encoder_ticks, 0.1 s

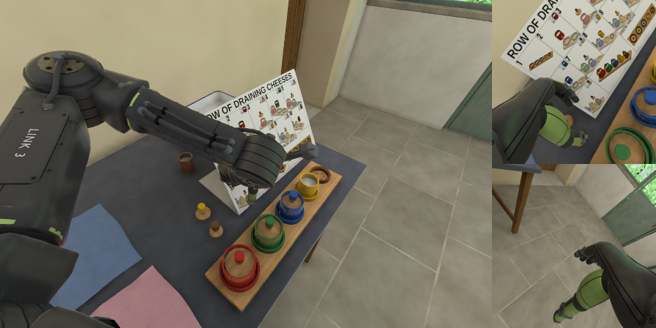R joints -44 40 92 114 87 -99 -26, 156 -569 190, 0 0 -100, 100 0 0, 96, tips 15 -12 123, 21 106 124, 4 106 125, -13 107 122, -28 104 102. L joints 102 31 -107 124 65 -100 131, 422 130 149, 1 0 -100, -79 -62 0, 50, tips 15 -14 124, 23 -79 126, 6 -79 125, -9 -40 66, -21 -39 60. Torso joints 404. Base. Head 18 45. Camera 98 23 575, 67 22 -71, 31 -95 0
1543,2504,3092,3350,3038,917,1754,96,15,-12,123,21,106,124,4,106,125,-13,107,122,-28,104,102,3212,2397,833,3462,2784,914,3541,50,15,-14,124,23,-79,126,6,-79,125,-9,-40,66,-21,-39,60,404,0,0,2048,2253,2559

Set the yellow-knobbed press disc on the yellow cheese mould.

1543,2505,3092,3349,3038,917,1754,96,15,-12,123,21,106,124,4,106,125,-13,107,122,-28,104,102,3202,2467,820,3527,2783,879,3600,50,15,-14,124,24,-79,126,6,-79,126,-9,-40,66,-21,-39,60,404,0,0,2048,2253,2559
